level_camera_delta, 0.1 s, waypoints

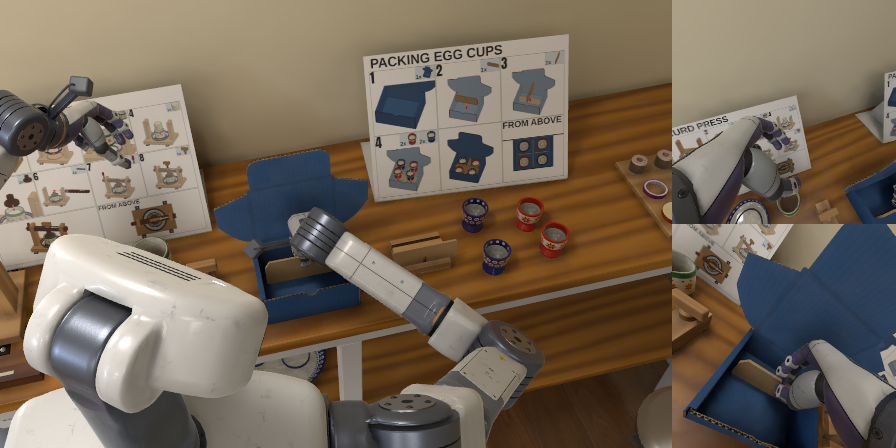R -91 982 799, -2 100 7, -20 -7 98, 0, tips 15 39 124, 24 52 125, 7 53 125, -10 43 56, -22 42 51. L -375 751 850, 48 87 12, 24 0 -97, 50, tips 15 -14 125, 24 -79 126, 6 -79 125, -10 -40 66, -22 -40 60. Base. Camera 1065, -2 74 67, 100 3 0

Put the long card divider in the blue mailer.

R500528500500500500500t503520492i497491496m499491495r500500500l501499501 L500499501500500501500t500499500i500500500m500500500r500500500l500501500 B500500500
